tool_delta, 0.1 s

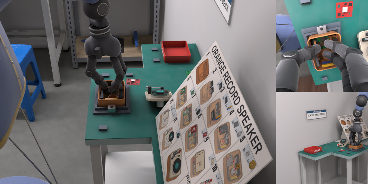R -92 655 939, 9 100 -2, 98 -9 -20, 6, tips 0 -14 176, 15 14 178, -15 13 178. Camera 1505, 0 59 81, 100 0 0

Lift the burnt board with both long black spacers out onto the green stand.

R500500500500500500494t500504501i500495500m500495500
